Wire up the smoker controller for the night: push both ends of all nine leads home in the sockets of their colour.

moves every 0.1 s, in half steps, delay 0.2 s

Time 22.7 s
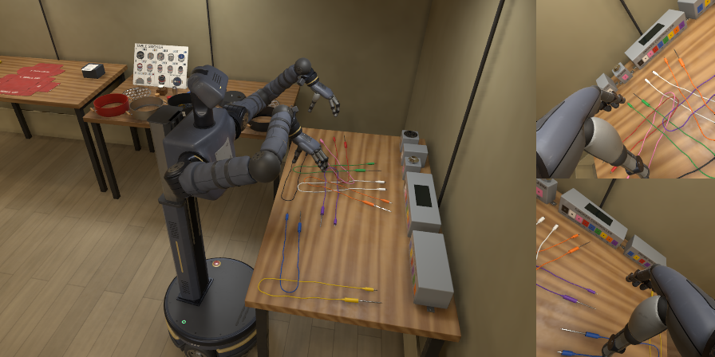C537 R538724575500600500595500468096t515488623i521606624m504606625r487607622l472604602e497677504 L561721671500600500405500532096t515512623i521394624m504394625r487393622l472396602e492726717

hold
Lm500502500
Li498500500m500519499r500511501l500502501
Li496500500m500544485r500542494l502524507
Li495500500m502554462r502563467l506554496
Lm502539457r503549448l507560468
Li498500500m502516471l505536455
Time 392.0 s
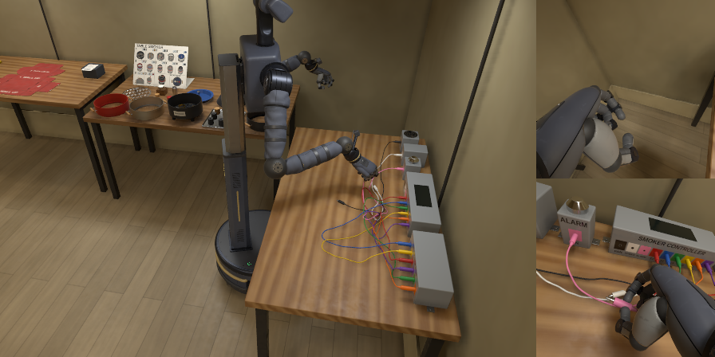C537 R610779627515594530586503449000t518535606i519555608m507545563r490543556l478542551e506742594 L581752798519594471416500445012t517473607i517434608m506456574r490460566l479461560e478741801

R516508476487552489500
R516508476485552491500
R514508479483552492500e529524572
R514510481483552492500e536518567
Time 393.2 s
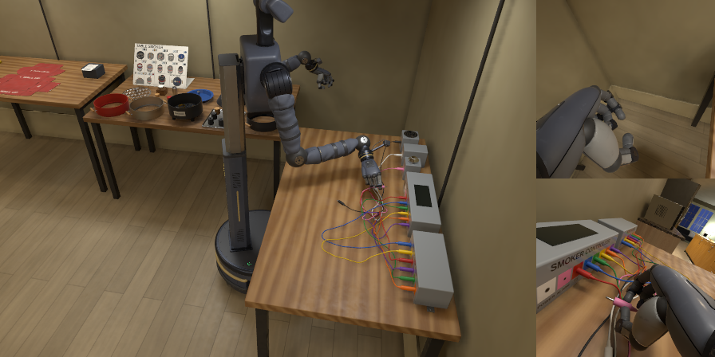C537 R621784610529589464488466407000t518535606i519555608m507545563r490543556l478542551e530754632 L581752798519594471416500445012t517473607i517434608m506456574r490460566l479461560e478741801

R506506495
hold
hold
hold
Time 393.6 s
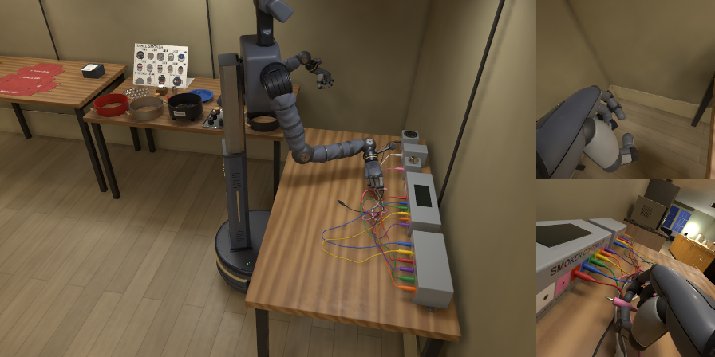C537 R623785609525587458480462410001t519535606i519556608m507545562r490543556l478542550e536753636 L581752798519594471416500445012t517473607i517434608m506456574r490460566l479461560e478741801

hold
R512502495
R526504494
R541506490502498500500
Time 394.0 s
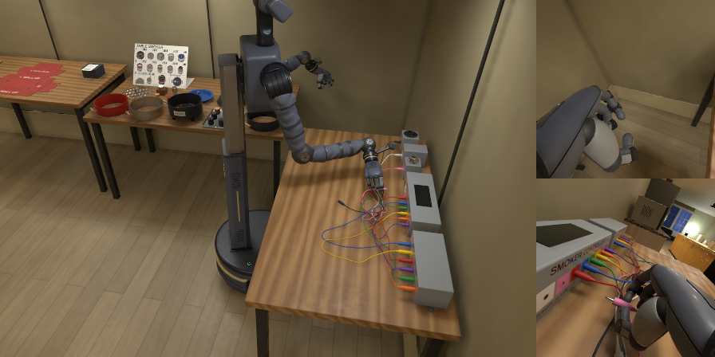C537 R623786609525587458481462409001t519535606i519556608m507545562r490543556l478542550e536753636 L581752798519594471416500445012t517473607i517434608m506456574r490460566l479461560e478741801

R553508489
R551506489500498500500
R541502492t501506497m500500501
R528500493t501506498
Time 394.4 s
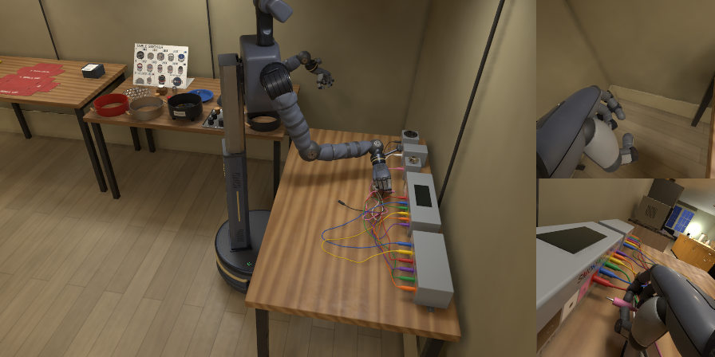C537 R633787607525588459482463409001t518535606i519556608m507545562r490543556l478542550e544750636 L581752798519594471416500445012t517473607i517434608m506456574r490460566l479461560e478741801

R518500496
R512500499
R508500499
R508498499
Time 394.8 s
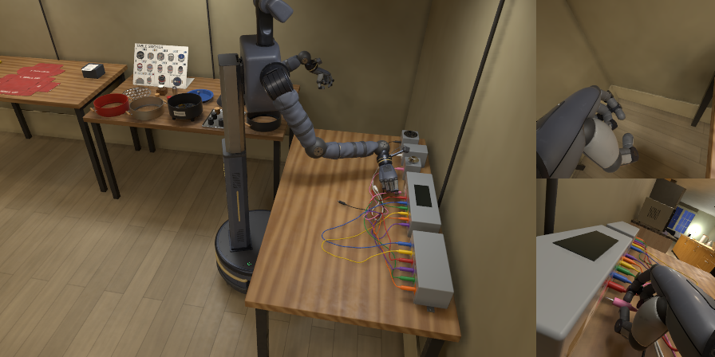C537 R638787605525588459482462409001t518535606i519556608m507545563r490543556l478542550e551746637 L581752798519594471416500445012t517473607i517434608m506456574r490460566l479461560e478741801

R508498497
R508500497
R506500499
R504500500
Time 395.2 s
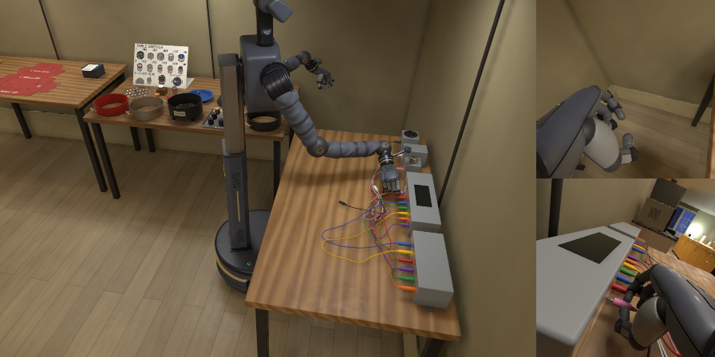C537 R640787605525588459482463409001t518535606i519556608m507545563r490543556l478542550e552745637 L581752798519594471416500445012t517473607i517434608m506456574r490460566l479461560e478741801

Rt502506497
Rt502508496i501492495l500500501
Rt502509495i501491494
Rt502513493i502488492
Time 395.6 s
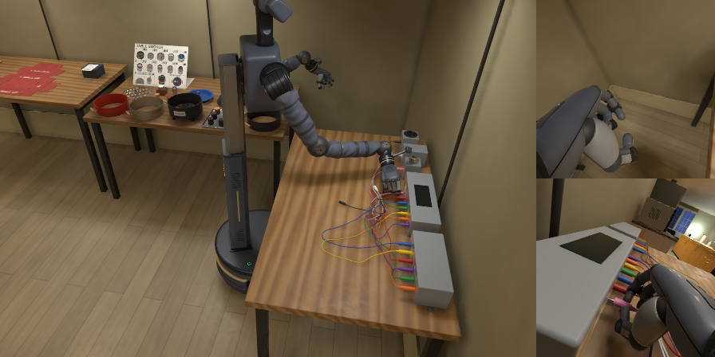C537 R640787605525588459482463409001t518535606i519556608m507545563r490543556l478542550e553745637 L581752798519594471416500445012t517473607i517434608m506456574r490460566l479461560e478741801

R504498502t503520487i504482487r500500501
Rt504524484i505479483l501500500
R508500503t504525483i505477482
R510500501r500500499
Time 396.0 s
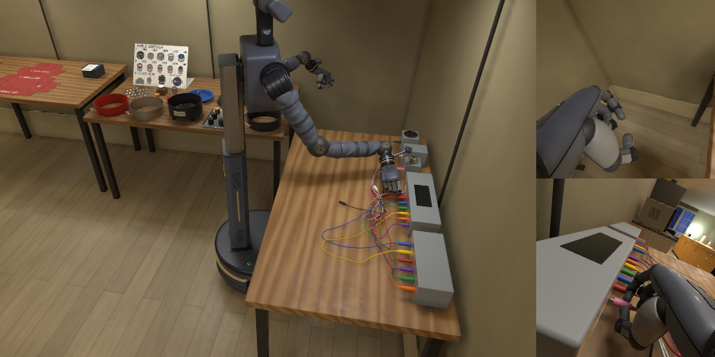C537 R641787605525588459482463409000t518535606i519556607m507545563r490543556l478542551e553745638 L581752798519594471416500445012t517473607i517434608m506456574r490460566l479461560e478741801

R514498499
R520498498
R524496498
R524496498
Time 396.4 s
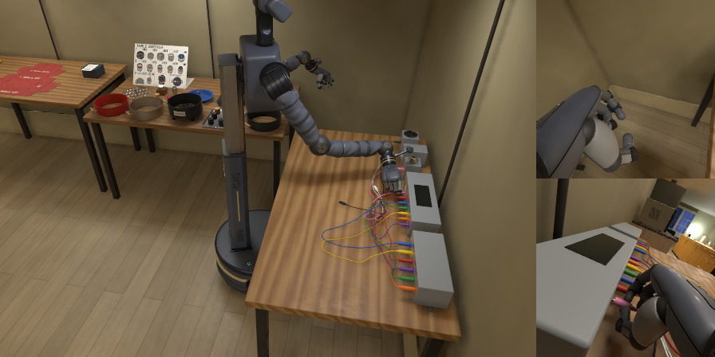C537 R642787605525588459482462409000t518536606i519556608m507545563r490543556l478542551e555743638 L581752798519594471416500445012t517473607i517434608m506456574r490460566l479461560e478741801

R524496498
R524496498t504524483
R524496498
hold
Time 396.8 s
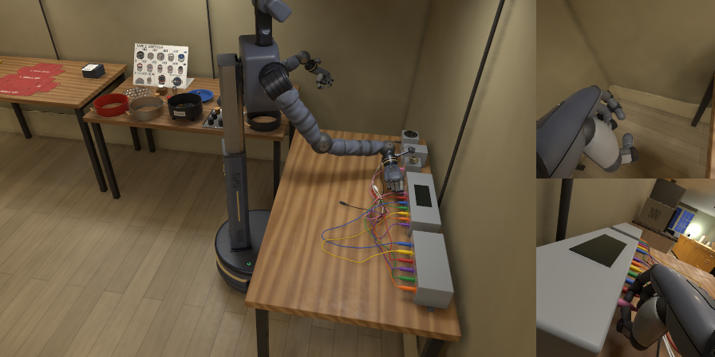C537 R644787605525588459482462409000t516536606i518556608m507545563r490543556l478542551e558742639 L580751798519594471416500445012t517473607i517434608m506456574r490460566l479461560e478741801

hold
hold
R512498499
R506498499
R500500500
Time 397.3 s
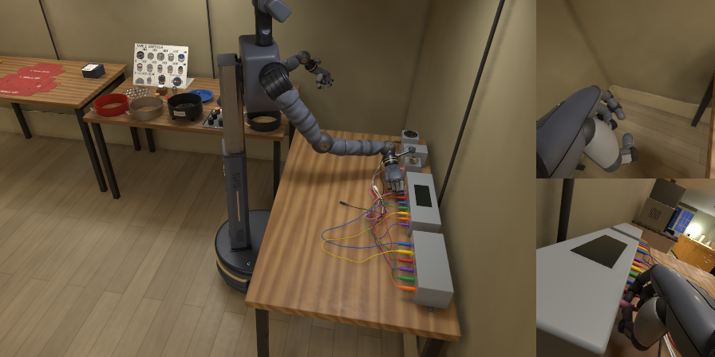C537 R644787605525588459481463409000t515537605i518556608m507545563r490543556l478542551e558741639 L580751798519594471416500445012t517473607i517434608m506456574r490460566l479461560e478741801

R496500500
hold
R498500500 L500500500
hold
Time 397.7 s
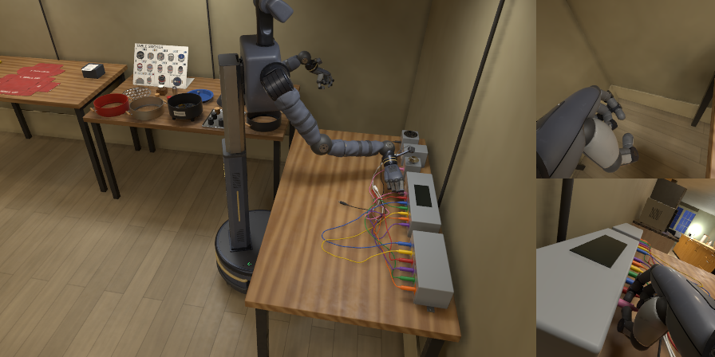C537 R644787605526587459482463409000t516537606i518556608m507545563r490543556l478542551e557743638 L581752798519594471416500445012t517473607i517434608m506456574r490460566l479461560e478741801

hold
hold
hold
R496500502
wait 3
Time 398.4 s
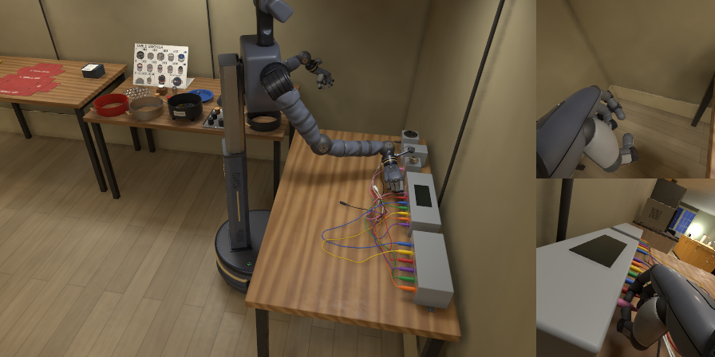C537 R643787605525588459482463409000t516536606i518556608m507545563r490543556l478542551e556743638 L581752798518594471416500445012t517473607i517434608m506456574r490460566l479461560e478741801

R498498504t502513492i503487492
R500498504t499500500i500499500
Rt500498500i500501500
R502500502t501497500i500502500
R500502500t501496500i500503499
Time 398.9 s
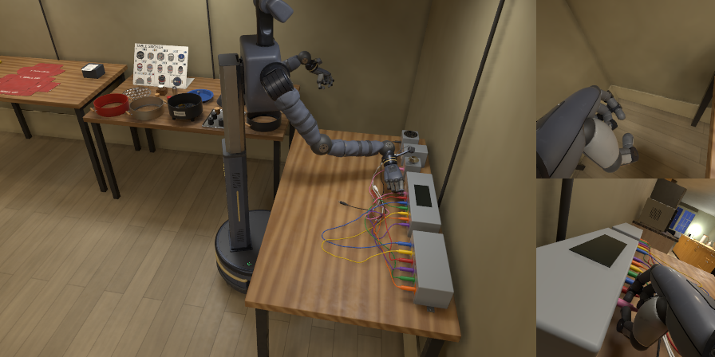C537 R643787605525588459482463409000t516536606i518557609m507545563r490543556l478542551e556743638 L581752798519594471416500445012t517473607i517434608m506456574r490460566l479461560e478741801

R498500500t500493500i499508499m500499503r500499502l500499501
R494494503t500495501i499509499m500499506r500500504l501497503
R491482507t500497500i499505499m500500506r500499504l501498505
R481464514502494500500t501499500i500501500m500500506r500497504l500499503
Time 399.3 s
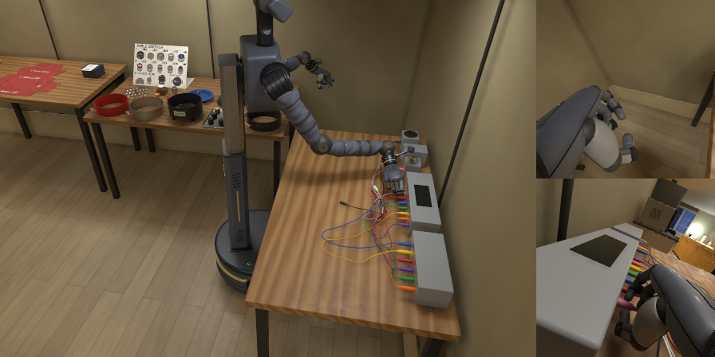C537 R643787605525588459482463409007t517531606i518562608m507544564r490543556l478541551e556743638 L581752798519594471416500445012t517473607i517434608m506456574r490460566l479461560e478741801

R472452521504484500500i500499500m499500505r500498504l500500502
R462452522506468499500r500499505l500500502e427534453
R454460522508454499500m500500502e411534432
R456478520510446501500l501500502e407526430
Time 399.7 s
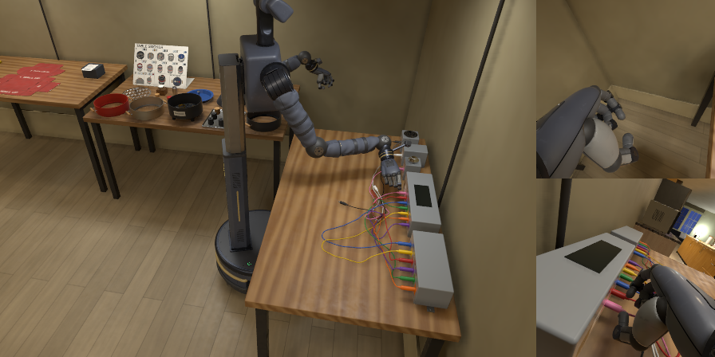C537 R640780609528588462487464407012t517528606i517567608m506544572r490540562l478539556e549747637 L581752798518594471416500445012t517473607i517434608m506456574r490460566l479461560e478741801

R461492518512444501500m500500501e411514432
R469500515510444501500l500500502e421500429
R475506512510444503500e431488424
R481510508511444505500l500500501e442478419
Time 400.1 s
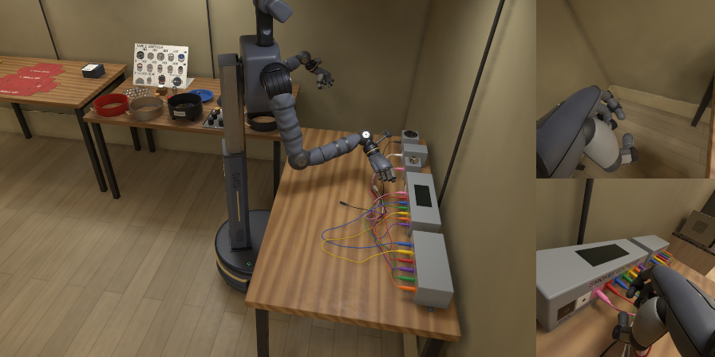C537 R631775614538590482524471407012t517528606i517566608m506544574r490540566l479539558e530752622 L581752798519594471416500445012t517473607i517434608m506456574r490460566l479461560e478741801

R484512503511444505500e452468416
R486516503511444505500e464458415
R490516501509446507500e478448412
R492516501507446507500e496438412
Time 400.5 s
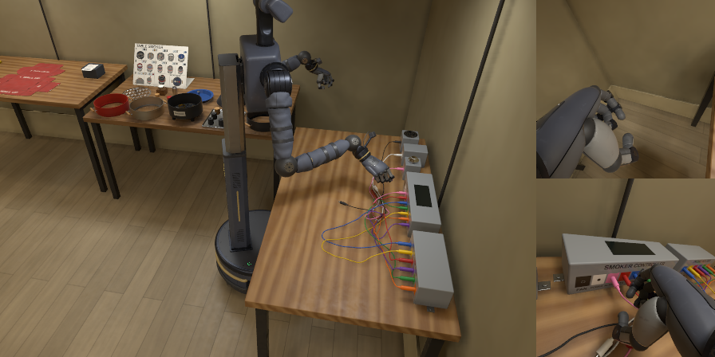C537 R626777617538592506562479424012t517528606i517566608m506544574r490540566l478539559e516748605 L581752798519594471416500445012t517473607i517434608m506456574r490460566l479461560e478741801

R496518502507444509500
R498520500507444511500
R500518500505444510500
R500516498503448510500
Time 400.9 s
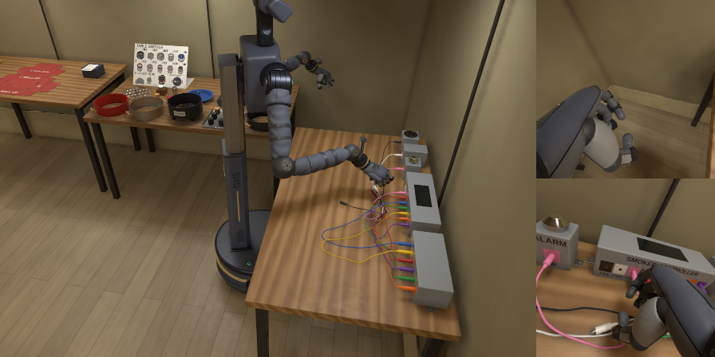C537 R623781619526593525589487456012t517528606i517566608m506544574r490540566l479539559e514735586 L581752798519594471416500445012t517473607i517434608m506456574r490460566l479461560e478741801

R502516496503452510500
R502514496501456508500
R503512494501460508500
R504512496501466506500
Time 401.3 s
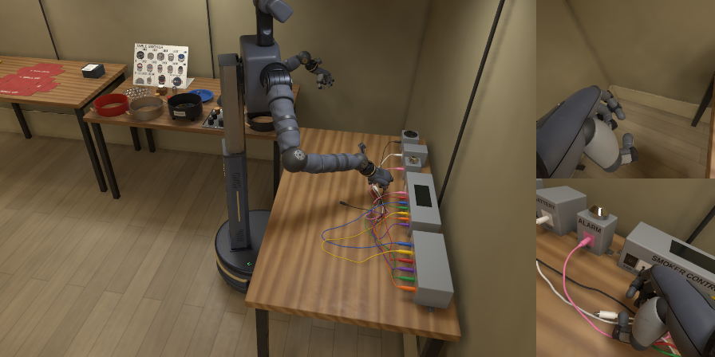C537 R622785620506594534600495495012t517528606i517566608m506544574r490540566l479539559e525717573 L581752798519594471416500445012t517473607i517434608m506456574r490460566l479461560e478741801

R504512498500476504500
R500510502500486504500
hold
R500500500500498500500
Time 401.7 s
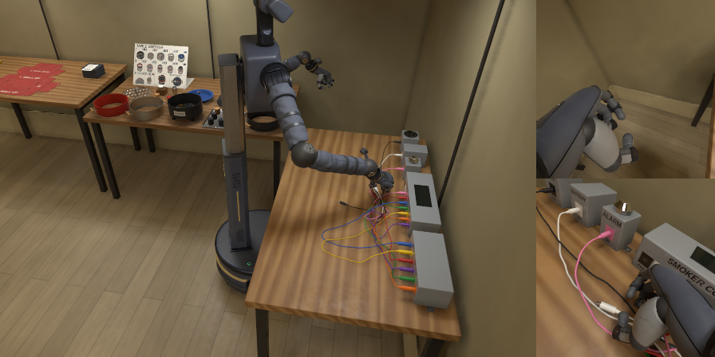C537 R622788619493594534598500520012t517528606i517566608m506544574r490540566l479539559e532713573 L581752798519594471416500445012t517473607i517434608m506456574r490460566l479461560e478741801

R500500500
hold
hold
hold
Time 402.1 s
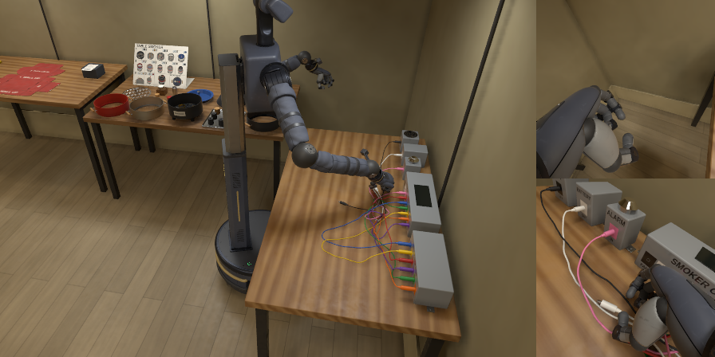C537 R622788619492594534597500523012t517528606i517566608m506544574r490540566l479539559e533714573 L581752798519594471416500445012t517473607i517434608m506456574r490460566l479461560e478741801

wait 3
R501504508498504500500t500503500i500498500
R502508518498508500500t500507498i501494498m500500499r500500499l500500499
R502518522500510498500t500503500i500497500m500500501r500500501l501500500
R500526518500512498500t500506498i501494498m500500499r500500499
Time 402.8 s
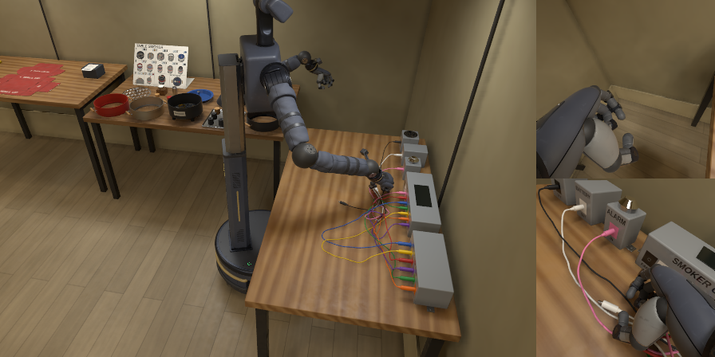C537 R622789620492594533598501521010t518529606i517565608m506544574r490540566l479539559e533714573 L581752798519594471416500445012t517473607i517434608m506456574r490460566l479461560e478741801

R499524512t502513494i503487493m500500497r500500497l500501498
R500518504t500499500i500498500m500500501r499500500l500500501
R500512498t499494503i498505503m500500502r500500502l500500501
R500510500t499492504i498508504r500500502
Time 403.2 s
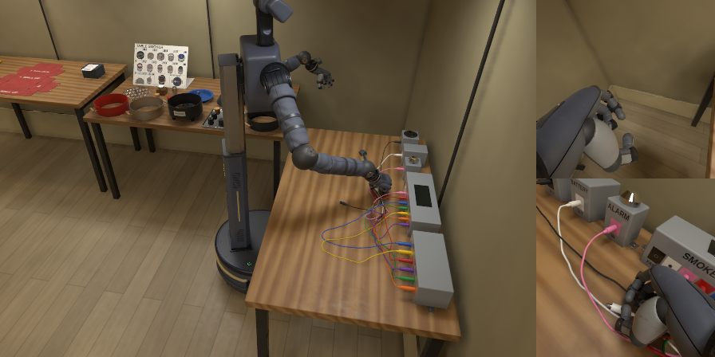C537 R622794624495594534599500515000t518540602i520554603m506543572r490540564l479539558e533717575 L581752798519594471416500445012t517473607i517434608m506456574r490460566l479461560e478741801

R500510500t499494504
R502510502t499494504
R504510502t499494504
R504512502t499494504
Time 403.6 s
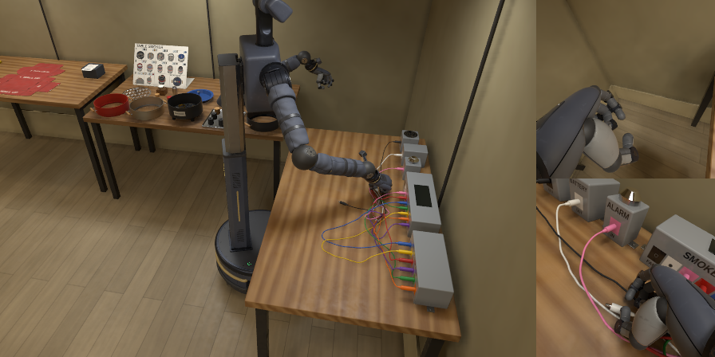C537 R623794624496594534599499515003t518535604i518562607m506543574r490540566l479539559e533718576 L581752798519594471416500445012t517473607i517434608m506456574r490460566l479461560e478741801

R502514502
R498516500t499495505
Rt498495505
hold
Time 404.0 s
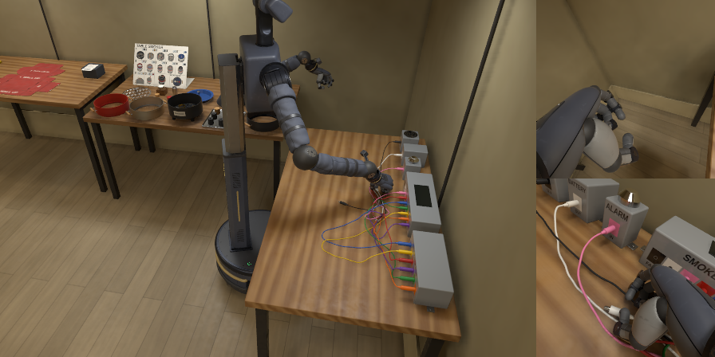C537 R624794624496594534599499515006t518532604i518562607m506543574r490540566l479539559e534719577 L581752798519594471416500445012t517473607i517434608m506456574r490460566l479461560e478741801

Rt498495505
Rt498494506
R496518500
Rt498499504i500496501
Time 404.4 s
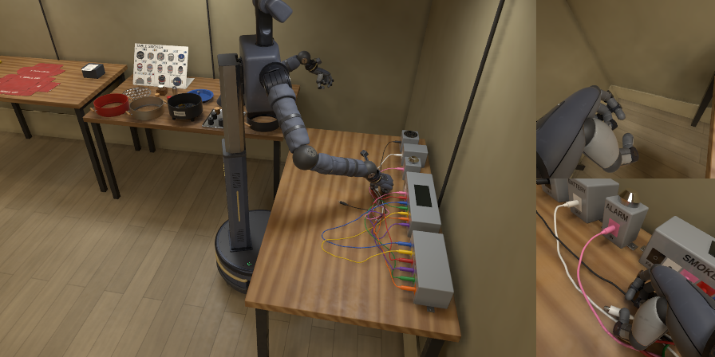C537 R624794624496594534599499515006t518532605i518562607m506543574r490540566l479539559e534719577 L581752798519594471416500445012t517473607i517434608m506456574r490460566l479461560e478741801

Rt499502502
Rt499502501i500495500
Rt499501502i501494500
Ri501494500
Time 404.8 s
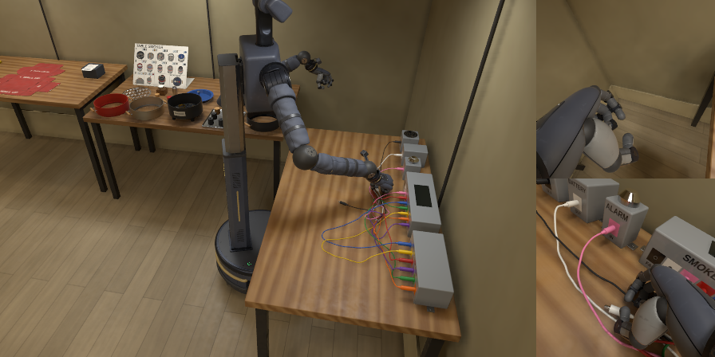C537 R624794624496594534599499515000t519536604i518559608m506543574r490540566l479539559e534719577 L581752798519594471416500445012t517473607i517434608m506456574r490460566l479461560e478741801

Rt499499504i501495500
Rt498499504i500496499
Rt498499504
Rt498499503i500498499
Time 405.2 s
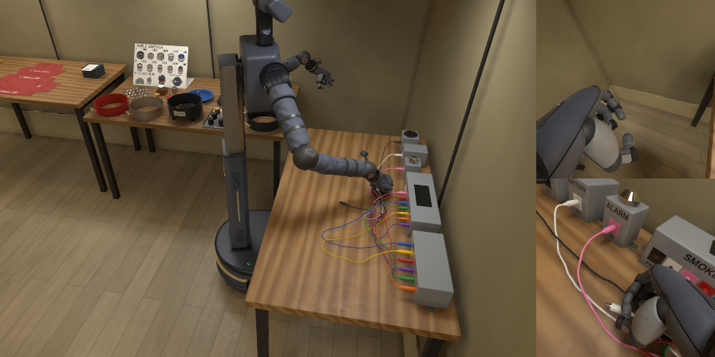C537 R624794624496594534599499515000t519540603i519553609m506543574r490540566l479539559e534719577 L581752798519594471416500445012t517473607i517434608m506456574r490460566l479461560e478741801

Rt498500503
hold
hold
Rt499500503
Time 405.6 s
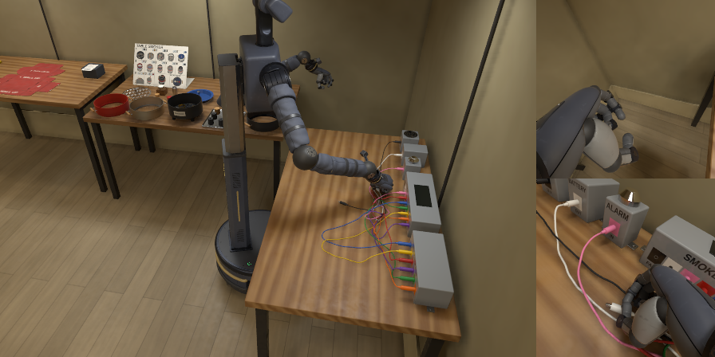C537 R624794624496594534599499515000t519541603i519553609m506543574r490540566l479539559e534719577 L581752798519594471416500445012t517473607i517434608m506456574r490460566l479461560e478741801

hold
hold
R496494500t499494504i500503499
R496478500t498485504i499510499
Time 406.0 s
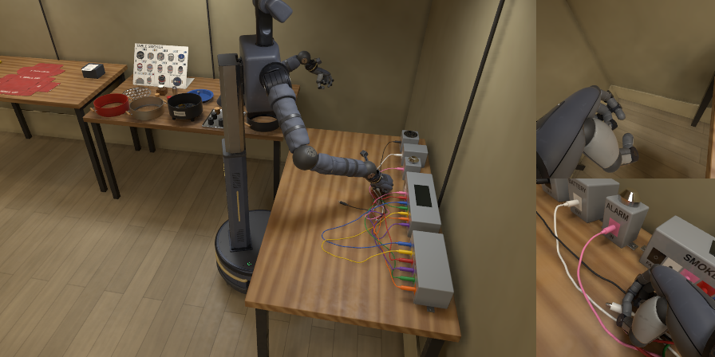C537 R624794624496594534599499515000t519542603i519554609m506543574r490540566l479539559e534719577 L581752798519594471416500445012t517473607i517434608m506456574r490460566l479461560e478741801

R502474496
R501482492t499493500
R501490492t500499500
R501494490
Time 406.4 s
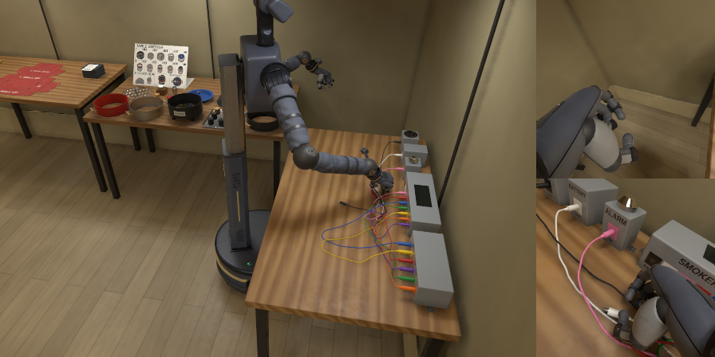C537 R624790623495594534599500515009t517529607i518563608m506543574r490540566l479539559e534716575 L581752798518594471416500445012t517473607i517434608m506456574r490460566l479461560e478741801

hold
Rt500501500
R500500500
hold
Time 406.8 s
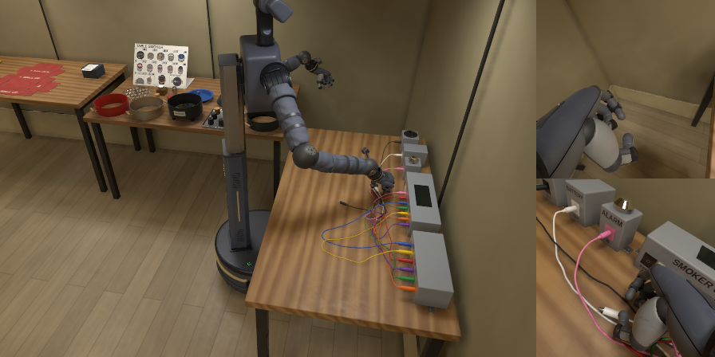C537 R624789622495594534599500515009t517529607i518564608m506543574r490540566l479539559e533715574 L581752798519594471416500445012t517473607i517434608m506456574r490460566l479461560e478741801

R498500502t500499500i500501500
R493500507500494500500
R487502511500488500500
R487508509500490500500
R492516505
R496520502
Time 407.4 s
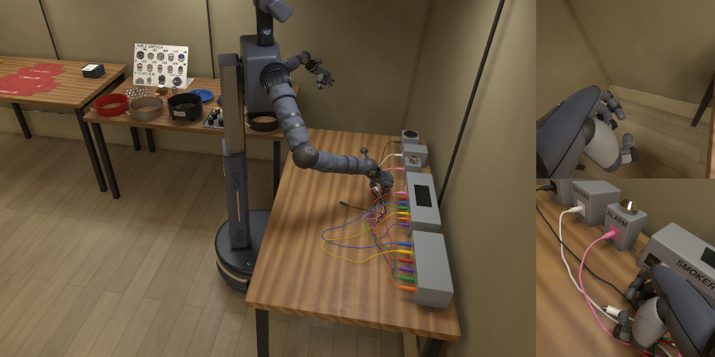C537 R623789623494594533598500519010t517529607i518564608m506543574r490540566l479539559e533715574 L581752798519594471416500445012t517473607i517434608m506456574r490460566l479461560e478741801

R498522500
R500520500
R500518500
hold
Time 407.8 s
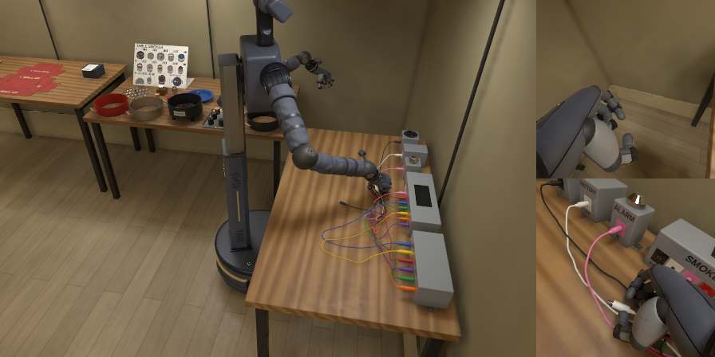C537 R622793624493594533598500521010t517529607i518565608m506543574r490540566l479539559e533717575 L581752798519594471416500445012t517473607i517434608m506456574r490460566l479461560e478741801

hold
R500502500
hold
Rt500504500i500495500
Rt500505500
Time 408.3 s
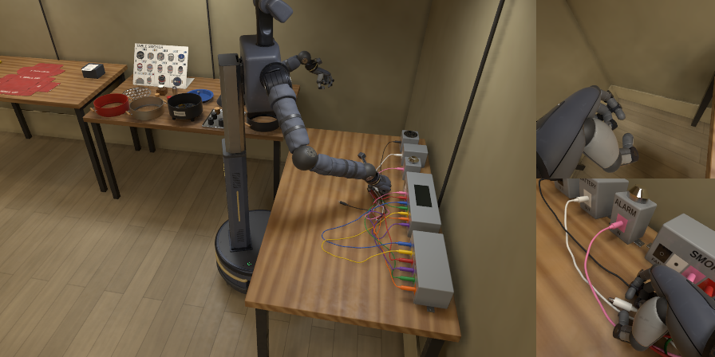C537 R622796624493594533598500521010t517529606i518565608m506543574r490540566l479539559e533718576 L581752798519594471416500445012t517473607i517434608m506456574r490460566l479461560e478741801

Ri501494500
Ri501494500
Rt500502500i501494500
Rt500502500i500499499
